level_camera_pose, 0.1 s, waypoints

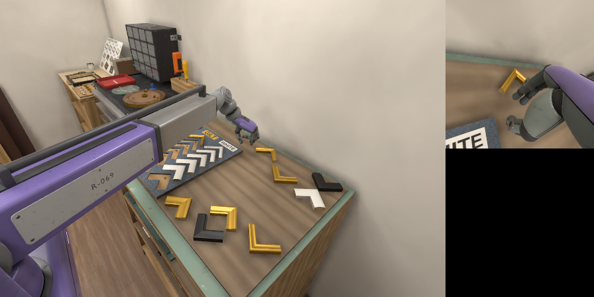R 106 510 799, -1 100 0, 100 1 -5, 27, tips 15 27 122, 24 68 123, 7 69 123, -8 32 78, -19 33 70. Base. Camera 590, 0 57 82, 100 -1 0
R526628450499600500600501495027t500500500i500500500m500500500r500500500l500500500 B500500500

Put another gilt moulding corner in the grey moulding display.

R547629441501600500600499493028i500501500 B500499500
